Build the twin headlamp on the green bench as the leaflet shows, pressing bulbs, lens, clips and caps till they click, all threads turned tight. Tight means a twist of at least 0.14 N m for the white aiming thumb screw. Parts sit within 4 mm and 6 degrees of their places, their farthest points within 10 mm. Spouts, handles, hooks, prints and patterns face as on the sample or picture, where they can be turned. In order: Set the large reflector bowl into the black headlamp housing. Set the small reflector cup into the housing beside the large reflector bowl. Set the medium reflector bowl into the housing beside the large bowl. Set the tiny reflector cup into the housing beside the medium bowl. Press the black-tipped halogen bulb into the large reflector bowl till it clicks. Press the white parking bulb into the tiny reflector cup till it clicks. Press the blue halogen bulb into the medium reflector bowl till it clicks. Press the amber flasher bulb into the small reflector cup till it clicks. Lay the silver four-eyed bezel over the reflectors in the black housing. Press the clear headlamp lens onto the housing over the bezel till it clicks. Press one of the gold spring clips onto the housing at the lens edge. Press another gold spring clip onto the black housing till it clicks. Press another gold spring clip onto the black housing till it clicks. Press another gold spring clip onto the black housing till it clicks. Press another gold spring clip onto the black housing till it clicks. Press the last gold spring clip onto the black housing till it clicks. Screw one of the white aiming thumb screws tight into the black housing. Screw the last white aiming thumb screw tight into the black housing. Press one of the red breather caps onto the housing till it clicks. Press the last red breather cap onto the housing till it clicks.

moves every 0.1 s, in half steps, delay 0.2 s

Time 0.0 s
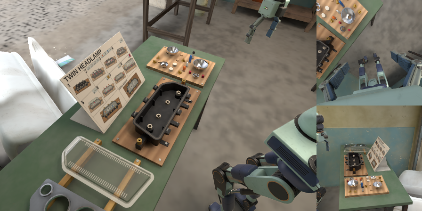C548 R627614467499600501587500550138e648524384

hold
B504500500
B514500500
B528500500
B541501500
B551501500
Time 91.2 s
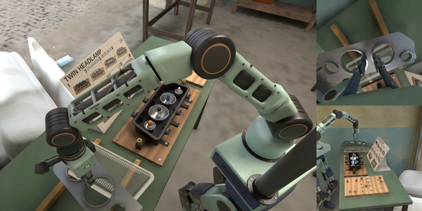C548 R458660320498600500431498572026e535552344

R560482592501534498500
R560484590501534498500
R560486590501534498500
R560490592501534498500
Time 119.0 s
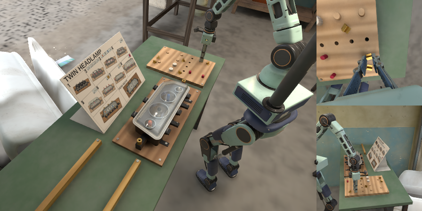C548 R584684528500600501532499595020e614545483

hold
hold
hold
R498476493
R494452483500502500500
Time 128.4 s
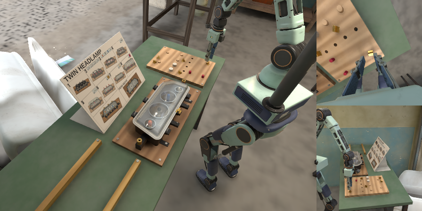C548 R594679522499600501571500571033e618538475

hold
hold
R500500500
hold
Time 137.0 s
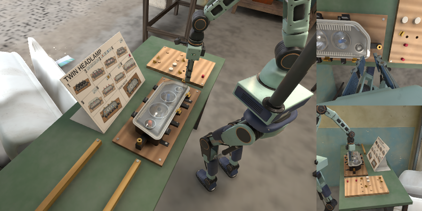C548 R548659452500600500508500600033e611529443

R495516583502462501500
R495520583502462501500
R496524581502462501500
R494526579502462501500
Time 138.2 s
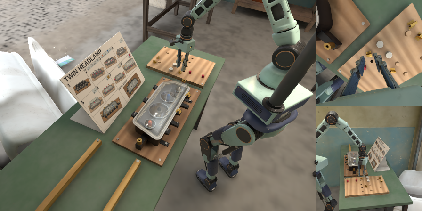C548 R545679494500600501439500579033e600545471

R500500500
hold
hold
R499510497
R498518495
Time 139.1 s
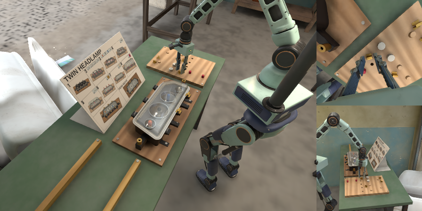C548 R545684493500600501439499579033e598547472

hold
R500500500501500503474
hold
R500500500500500500500
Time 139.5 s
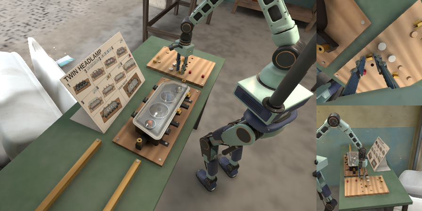C548 R545684493499600502439498579033e598547472

hold
hold
hold
hold
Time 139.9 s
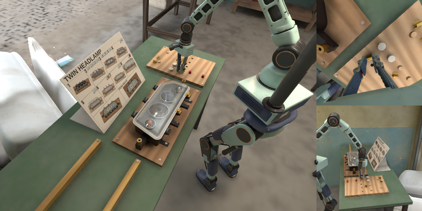C548 R545684493499600502439498579020e598547472

hold
hold
hold
R501478496500504500500
R500452489500508500500
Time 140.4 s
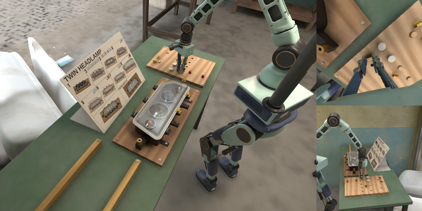C548 R545684493499600502439498579020e598547472

R494432470500516500500
R489428449500522500500
R486434429500524500500
R484444415498524499500
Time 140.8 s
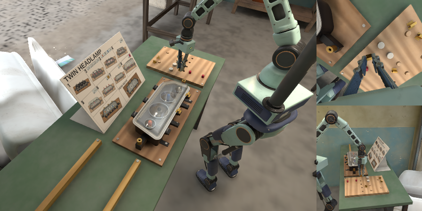C548 R544674489499600502447498585020e603539464

R483456408499524497500
R480462405498524499500
R481468401498526499500
R481472401500526500500
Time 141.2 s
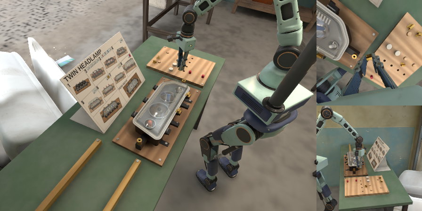C548 R540661467499600502465498594020e605534452

R479478401500524500500
R480482399498524499500
R480484399497526501500
R480486399499526502500
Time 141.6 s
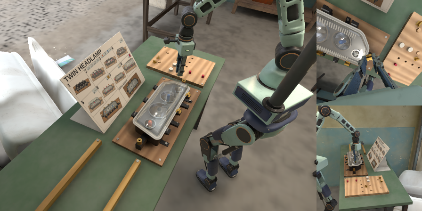C548 R536656448500600502481498598020e605532442

R480488399499524502500
R478490398498524499500
R478494398498526499500
R480498399498526499500
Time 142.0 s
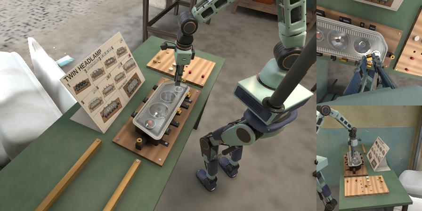C548 R532653426499600501499499600020e602532434

R480498397499526502500
R480500399499524502500
R480504399499524502500e476520449
R480510399497526501500e473526445
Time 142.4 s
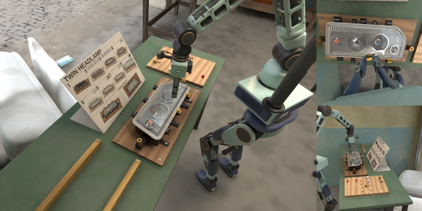C548 R527652404500600501519499598020e597536425

R478514398497526501500
R480520405499524502500
R485530426499518502500
R489538449497512501500
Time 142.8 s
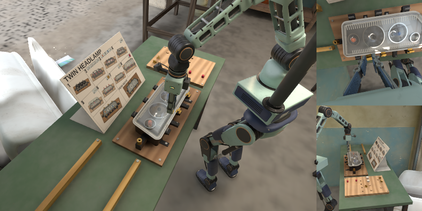C548 R522655379500600501539500592020e591542413

R494536475497508501500
R499530491
R500518500
hold
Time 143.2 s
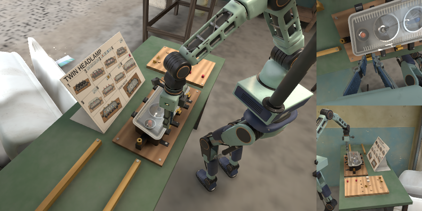C548 R521662372499600500545500589020e587547408

hold
hold
hold
R502504501501500498500
R502508501
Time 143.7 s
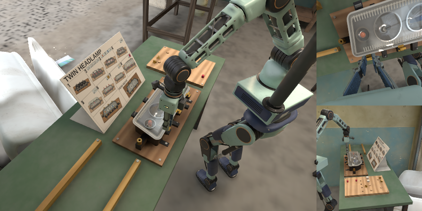C548 R521664372499600500545501589020e587547408

R502512501
R502512501
R500512500
R500512500
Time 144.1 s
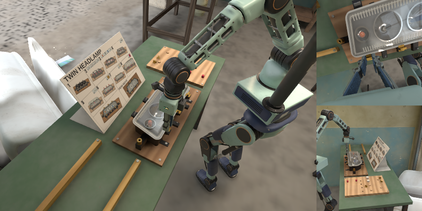C548 R521666372500600500545500589020e586548408

R500512500
R499514502
R499516502
R499522502
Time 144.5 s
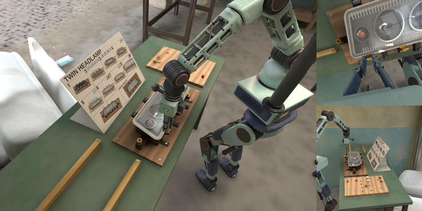C548 R521668372500600500545500589020e585549407

R499528502
R499532502
hold
R499532502501500498500
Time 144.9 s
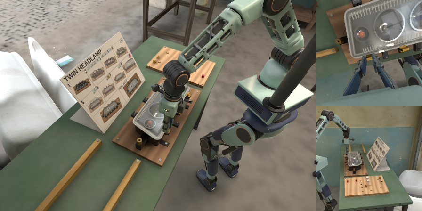C548 R521668372499600500545501589020e585550407

hold
hold
R501518503
R502506501
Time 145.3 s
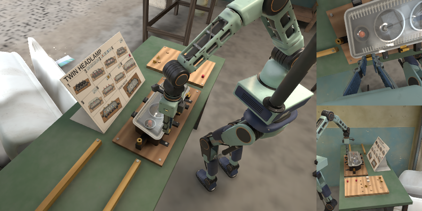C548 R521668372500600499545501589020e585550408

R502502501
R500500500500500500510
R500500500500500500509
hold
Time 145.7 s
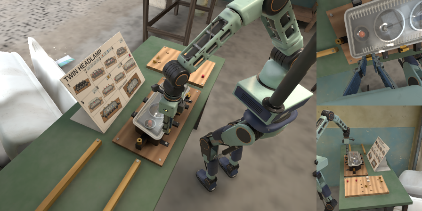C548 R521668372500600500545500589021e585549408

R500498500
hold
hold
hold
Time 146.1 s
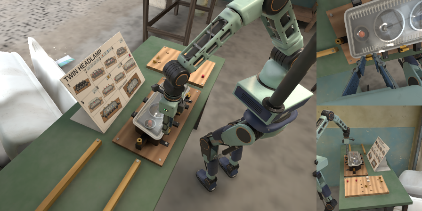C548 R521668372500600500545500589029e585549408

R500480500
R502460507500498500500
R505458527500496500500
R513472552501492498500
R516480578501488498500
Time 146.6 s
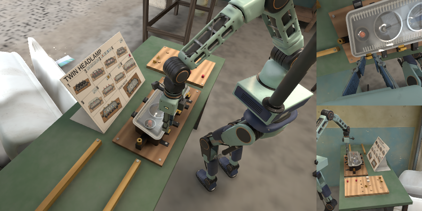C548 R521662373500600500544501590029e588546410

R520484595500488500504
R523488606500486500500
R524492607500486500500
R524496609501486498500
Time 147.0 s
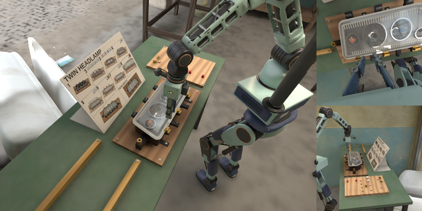C548 R525658391500600500536501593032e594539420

R523496606501486498500
R523498606503486499500
R523500606503486499500
R522502608500486500500
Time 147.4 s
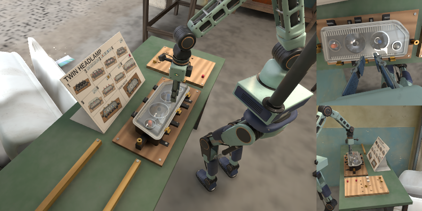C548 R530657415500600500526500597033e600534431

R524502609500486500500
R523502606503486499500
R521504604503486499500
R523506606500486500500
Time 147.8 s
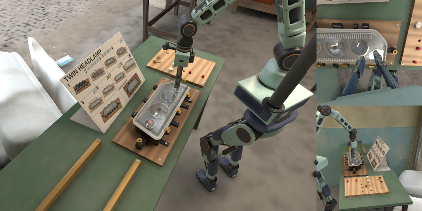C548 R536657441500600500514500599033e604532440

R523506606500486500500
R524508609502484501500
R523510606503484499500
R523512606501486498500
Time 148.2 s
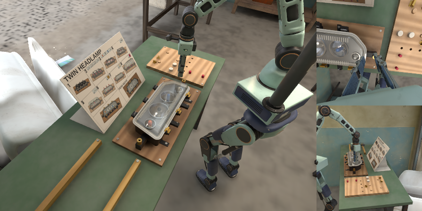C548 R540658461500600500505500600033e606532449

R521512606500486500500
R522514608502486501500
R523518606502486501500
R521520604502486501500
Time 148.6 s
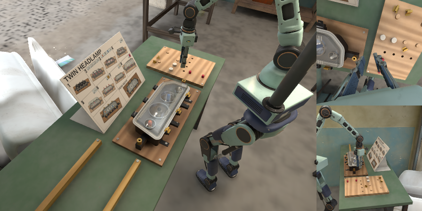C548 R545661485500600500493500600033e607535459

R521524604502486501500
R522530602502486501500
R521538599502486501500
R518546585502486501500
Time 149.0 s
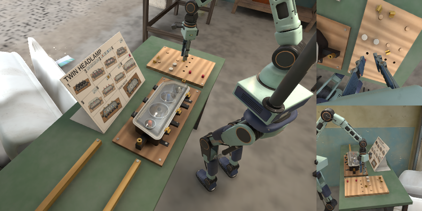C548 R551667510500600501481499598033e607541472

R514554567502488501500
R506546536
R501536515502498501500
R500518504
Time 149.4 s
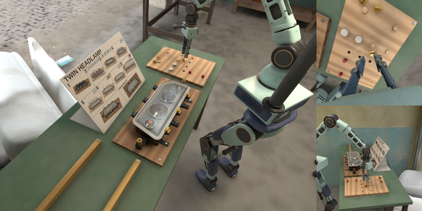C548 R554676525500600501474499596033e605550482

hold
hold
hold
hold
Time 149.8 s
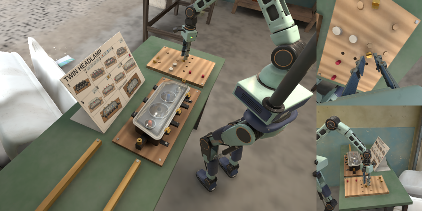C548 R554680526499600502473498596033e605551483

R500510500
R500518500
R500520500
R500516500
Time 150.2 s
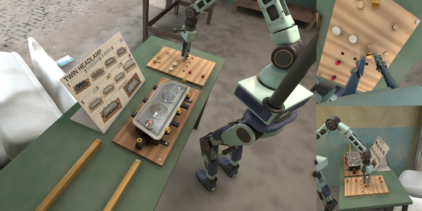C548 R554681526499600502473498596033e604552484

R500510500
R498506499
hold
hold
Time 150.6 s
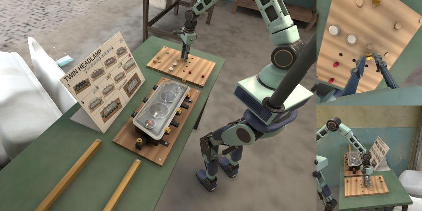C548 R554684526499600502473498596033e603553485

R500498500500502500474
hold
R500500500
hold
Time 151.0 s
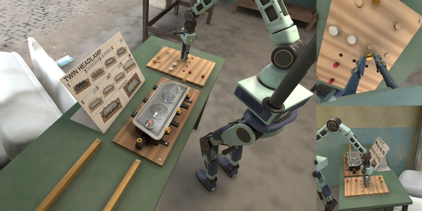C548 R553684526500600502474498597021e603553485

hold
hold
hold
hold
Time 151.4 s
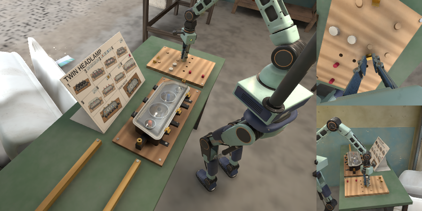C548 R553684526499600502474498597020e603553485

R497482490500502500500
R489462479500506500500
R476452455500512500500
R465454434498518499500
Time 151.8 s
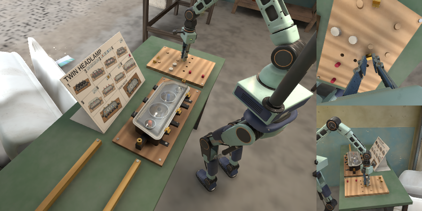C548 R552680523499600502476498597020e604550482

R458456418498522499500
R453460412500522500500e480474437
R452464410500522500500
R450466409498522499500
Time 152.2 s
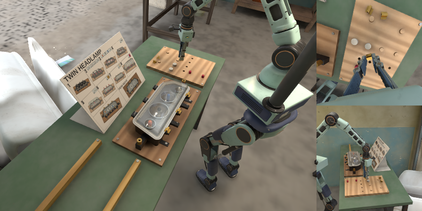C548 R544670507499600502491498600020e601544470

R452468412498522499500
R452472410498522499500
R450472409500522500500
R450474409500522500500
